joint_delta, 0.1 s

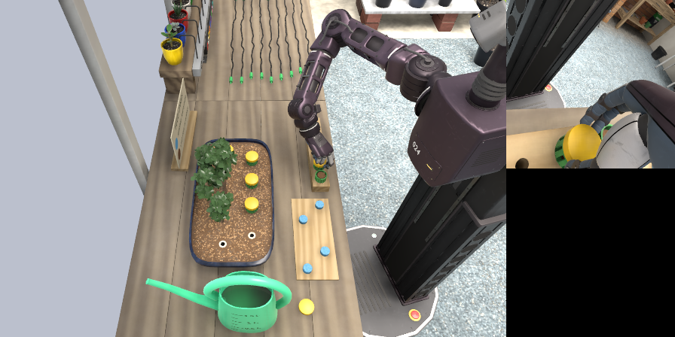R joints 83 77 -124 118 112 -52 -98, 258 -240 69, -1 0 -100, -50 87 0, 35, tips 13 14 104, 20 61 106, 5 63 105, -8 34 51, -18 33 46. Torso joints 721. Base. Camera 670 446 1060, -15 -58 -80, -97 26 -1

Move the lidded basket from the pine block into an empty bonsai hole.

R506504503505500493504485t501515497i499493498m500494499r500500498l500501498 B500500500
